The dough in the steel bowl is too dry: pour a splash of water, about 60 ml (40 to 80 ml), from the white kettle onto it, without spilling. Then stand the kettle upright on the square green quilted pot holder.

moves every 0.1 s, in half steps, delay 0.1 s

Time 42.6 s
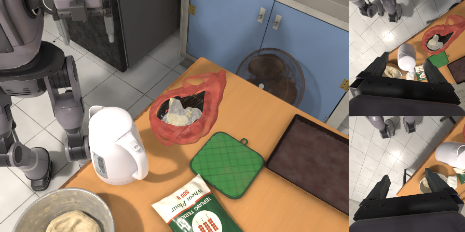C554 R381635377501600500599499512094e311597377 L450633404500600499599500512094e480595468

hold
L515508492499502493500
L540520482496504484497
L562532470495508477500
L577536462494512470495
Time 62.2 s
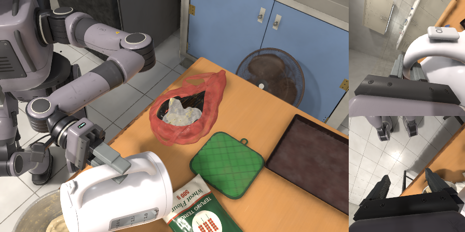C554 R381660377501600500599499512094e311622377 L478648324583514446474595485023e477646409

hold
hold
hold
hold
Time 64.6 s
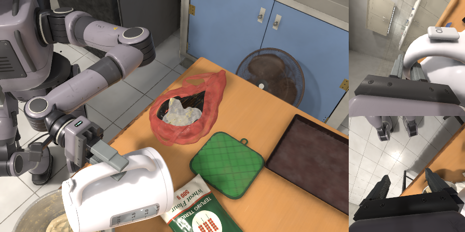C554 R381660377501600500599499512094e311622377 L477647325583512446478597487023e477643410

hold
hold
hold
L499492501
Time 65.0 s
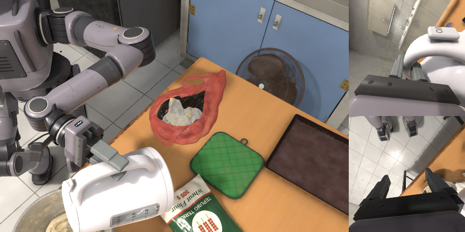C554 R381660377501600500599499512094e311622377 L477647325583511446478597487023e477643410

L497492500502500496500e497490500
Le496490498
hold
hold
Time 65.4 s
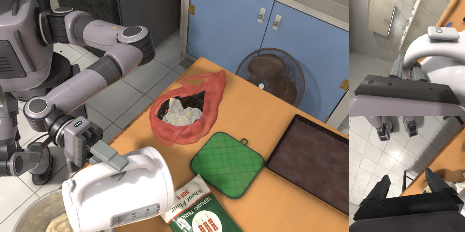C554 R381660377501600500599499512094e311622377 L477647325584511446479597487023e477642410

hold
hold
hold
hold
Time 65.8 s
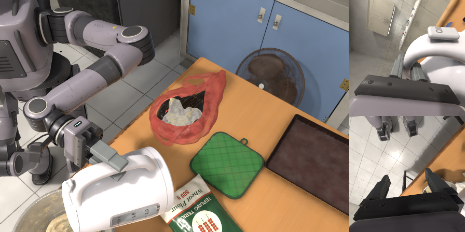C554 R381660377501600500599499512094e311622377 L477647325584511446479597487023e477642410

hold
hold
hold
hold
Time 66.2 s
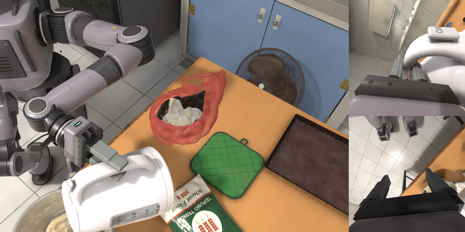C554 R381660377501600500599499512094e311622377 L477647325584511446479597487023e477642410

hold
hold
hold
hold
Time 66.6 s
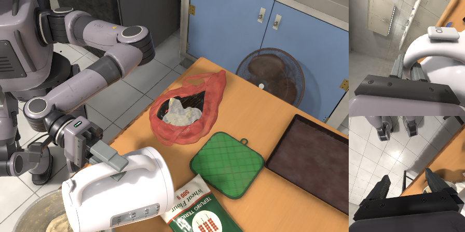C554 R381660377501600500599499512094e311622377 L477647325584511446479597487023e477642410

hold
hold
hold
hold
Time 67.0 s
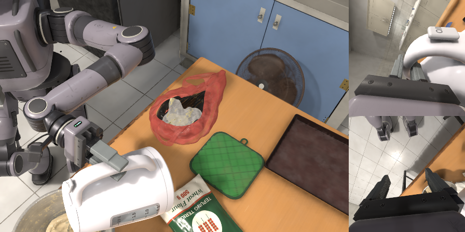C554 R381660377501600500599499512094e311622377 L477647325584511446479597487023e477642410

hold
hold
hold
hold
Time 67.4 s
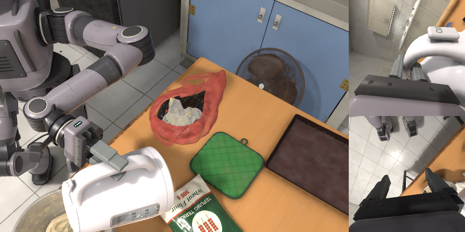C554 R381660377501600500599499512094e311622377 L477647325584511446479597487023e477642410

L497492503e497488503
Le497486503
hold
hold
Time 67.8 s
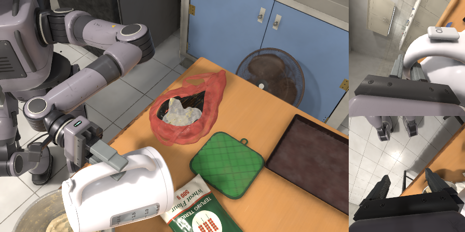C554 R381660377501600500599499512094e311622377 L477647325584511446479597487023e476640410

hold
hold
L499494501
hold
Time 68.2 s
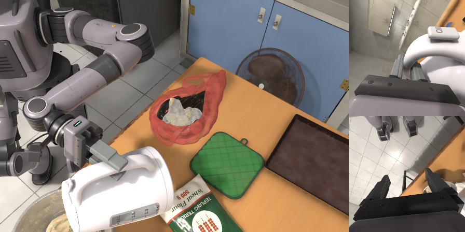C554 R381660377501600500599499512094e311622377 L477647325584511446479597487023e476640410

hold
L504498504499500501500
L508504506497500506500e507496510
L511508509495500507500e508494515
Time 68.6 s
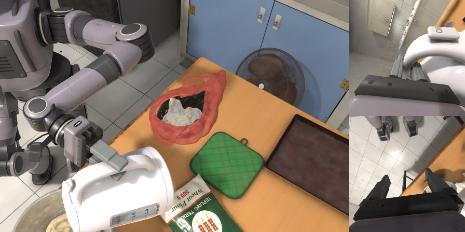C554 R381660377501600500599499512094e311622377 L477647325583512446477596487023e477640411

L512508510495500507500e508496515
L512510510494500508500e511502515
L514510509495500510500
L512510508497500508500
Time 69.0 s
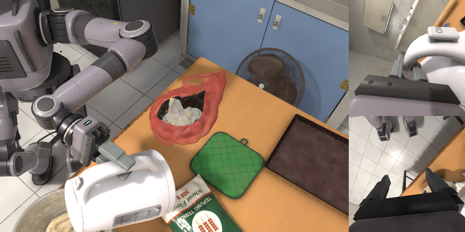C554 R381660377501600500599499512094e311622377 L480650327582515445471594483023e479640414

L511508509495500507500
L505504506496500504500
L504500504497498503500
hold
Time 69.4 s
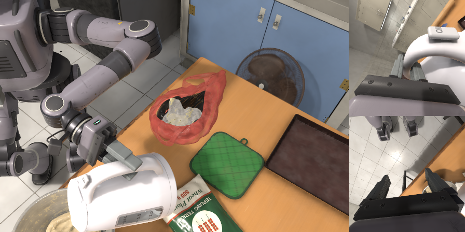C554 R381660377501600500599499512094e311622377 L483653328581519445466592481023e481642416

L500496503499500501500
hold
hold
hold
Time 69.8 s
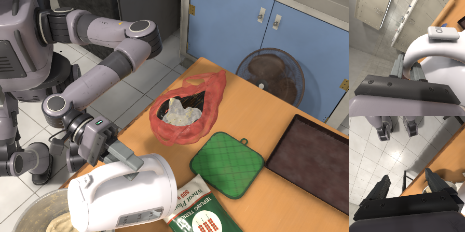C554 R381660377501600500599499512094e311622377 L483654328581520445464591480023e481642416

hold
hold
hold
hold
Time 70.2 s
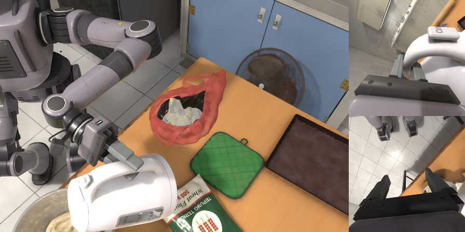C554 R381660377501600500599499512094e311622377 L483654328581520445464591480023e481642416

hold
hold
hold
hold
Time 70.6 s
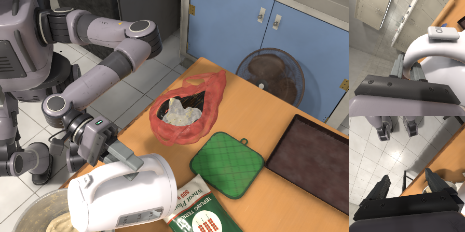C554 R381660377501600500599499512094e311622377 L483654328581520445464591480023e481642416

hold
hold
hold
hold
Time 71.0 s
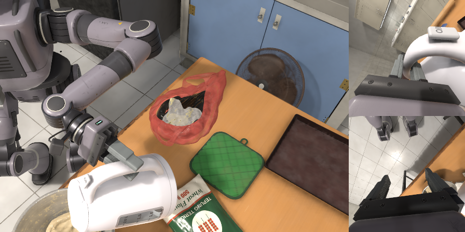C554 R381660377501600500599499512094e311622377 L483654328581520445464591480023e481642416

hold
hold
hold
hold
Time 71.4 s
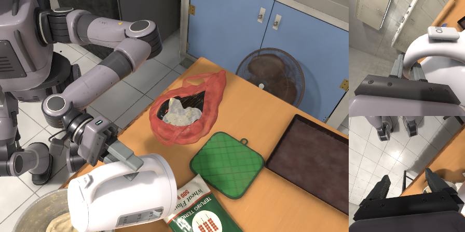C554 R381660377501600500599499512094e311622377 L483654328581520445464591480023e481642416

hold
hold
hold
hold
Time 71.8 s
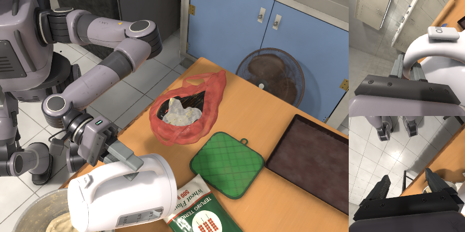C554 R381660377501600500599499512094e311622377 L483654328581520445464591480023e481642416

hold
hold
hold
hold
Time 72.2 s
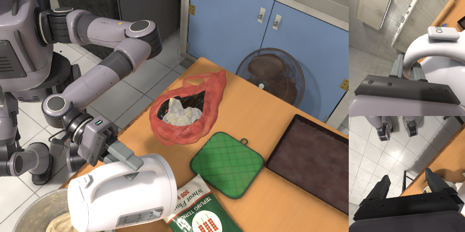C554 R381660377501600500599499512094e311622377 L483654328581520445464591480023e481642416

hold
hold
hold
hold
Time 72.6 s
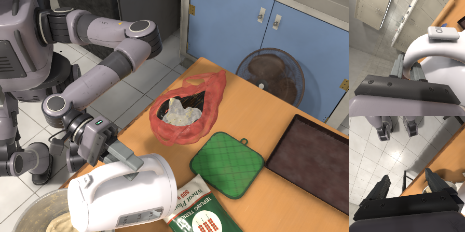C554 R381660377501600500599499512094e311622377 L483654328581520445464591480023e481642416

hold
hold
hold
hold
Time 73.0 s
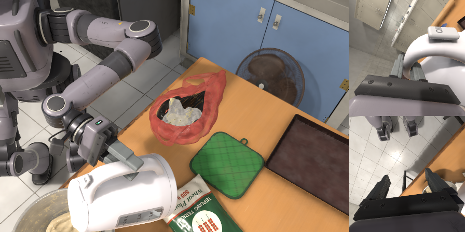C554 R381660377501600500599499512094e311622377 L483654328581520445464591480023e481642416

hold
hold
hold
L510490505496500504500
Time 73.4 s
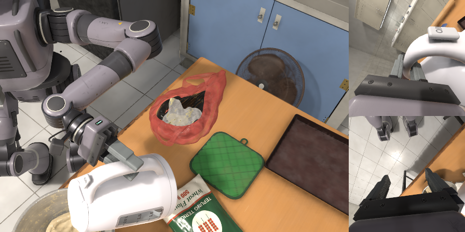C554 R381660377501600500599499512094e311622377 L483654328581520445464591480023e481642416

L522488507494498508500
L534484507492498512500
L538484509492498512500
L545482511489498515500
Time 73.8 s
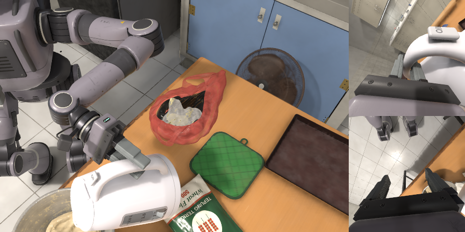C554 R381660377501600500599499512094e311622377 L488653329580523445459588477023e483643419

L550482514489498518500
L557482515488498522500
L564484517488498522500
L574486522485496525500
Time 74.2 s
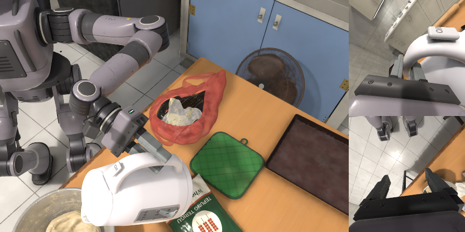C554 R381660377501600500599499512094e311622377 L499651331578530444448580470023e487645426

L577490525483498526500
L578494529482498527500
L582498533480498529500
L581504535480498529500
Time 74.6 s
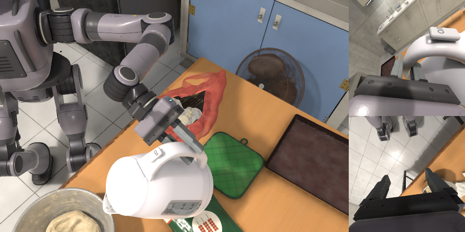C554 R381660377501600500599499512094e311622377 L516650336572538442435566461023e490649435

L582508539480496529500
L580510546479496530500
L578510550479496530500
L575512556479496530500
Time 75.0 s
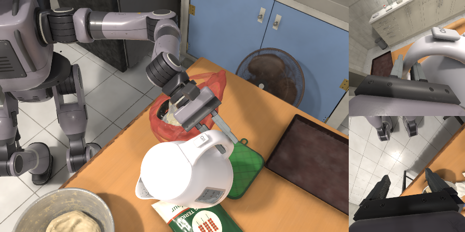C554 R381660377501600500599499512094e311622377 L534653344565544439425546453023e493654445

L572514558480496529500
L569516567480494529500
L565516571480492529500
L555514572480492529500
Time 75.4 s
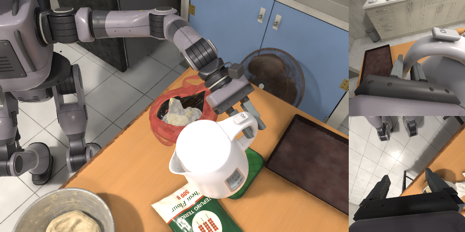C554 R381660377501600500599499512094e311622377 L550658356558548435419524446023e493658454

L544512569482494525500
L535510565484494520500
Re500502500 L530508562486494518500e496524531
L523508558488496516500
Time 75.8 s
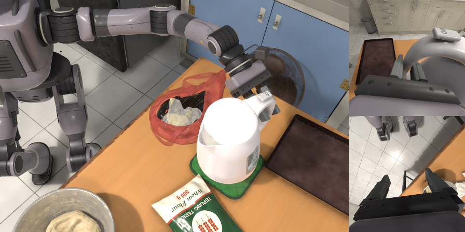C554 R381660377501600500599499512094e311622377 L561662371554550432420506441024e493661463

L516506550488496514500
L512502546491496511500
L507498537492498510500
L500496521493498507500
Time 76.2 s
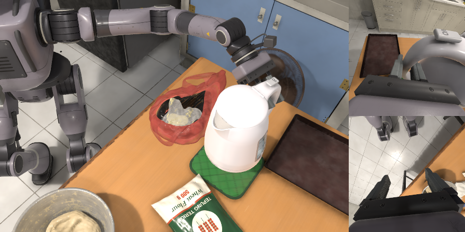C554 R381660377501600500599499512094e311622377 L567665383553551432422498438024e492666469

hold
hold
hold
hold
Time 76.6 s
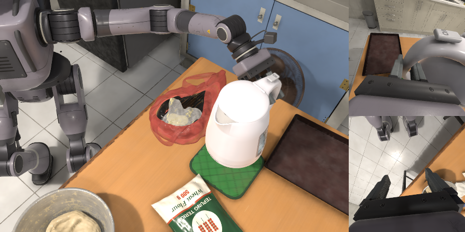C554 R381660377501600500599499512094e311622377 L567666384553550432422498437024e492666470

L496492501493500507500
hold
hold
hold
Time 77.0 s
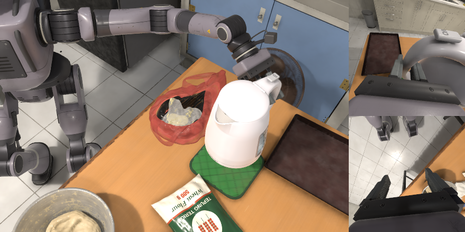C554 R381660377501600500599499512094e311622377 L567666384553550432422497437024e492666470

hold
hold
hold
hold
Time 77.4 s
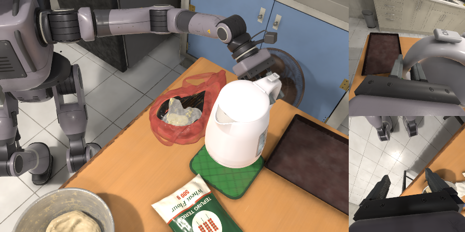C554 R381660377501600500599499512094e311622377 L567666384553550432422497437024e492666470

hold
hold
hold
hold
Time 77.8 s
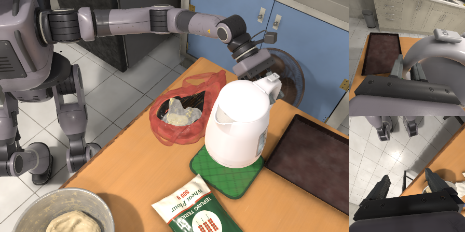C554 R381660377501600500599499512094e311622377 L567666384553550432422497437024e492666470

hold
hold
hold
hold
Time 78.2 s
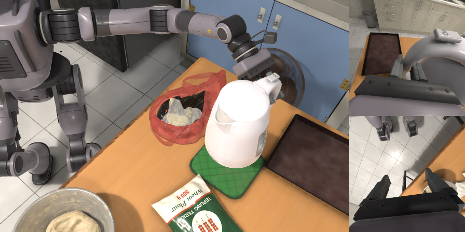C554 R381660377501600500599499512094e311622377 L567666384553550432422497437024e492666470

hold
hold
hold
hold
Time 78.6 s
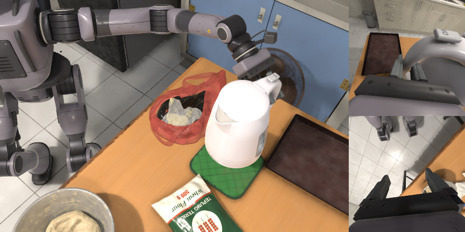C554 R381660377501600500599499512094e311622377 L567666384553550432422497437024e492666470

hold
hold
hold
hold
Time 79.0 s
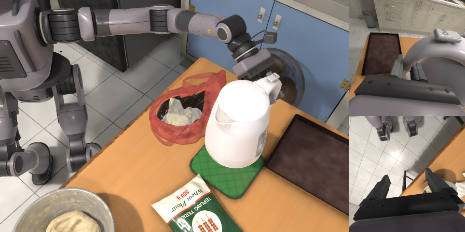C554 R381660377501600500599499512094e311622377 L567666384553550432422497437024e492666470

hold
hold
hold
hold
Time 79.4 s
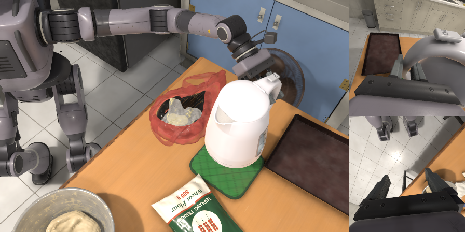C554 R381660377501600500599499512094e311622377 L567666384553550432422497437024e492666470

hold
hold
hold
hold
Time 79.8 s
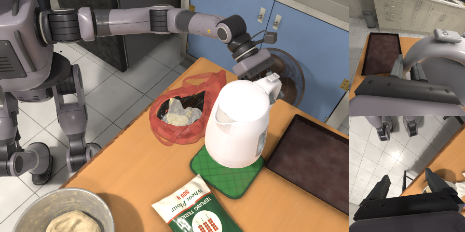C554 R381660377501600500599499512094e311622377 L567666384553550432422497437024e492666470

hold
hold
hold
hold
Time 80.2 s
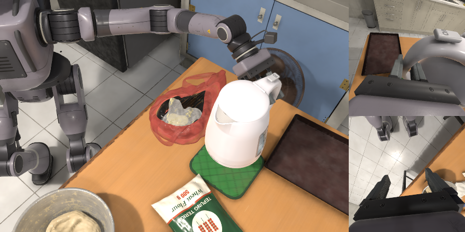C554 R381660377501600500599499512094e311622377 L567666384553550432422497437024e492666470

hold
hold
hold
hold
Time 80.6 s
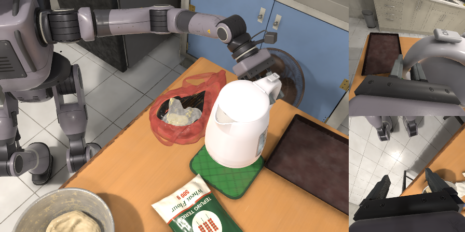C554 R381660377501600500599499512094e311622377 L567666384553550432422497437024e492666470

L497508503
L498524504491500505500
L500538508
L497544508491500505500
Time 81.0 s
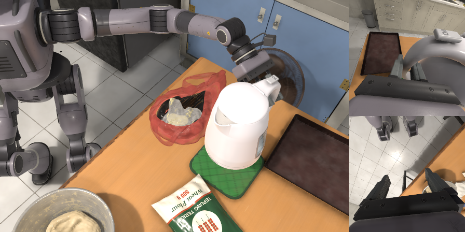C554 R381660377501600500599499512094e311622377 L567669385553549431422496437024e491667471

L497550508490502507500
L498556510490500507500e492522518
L498556510490500507500
L497548506
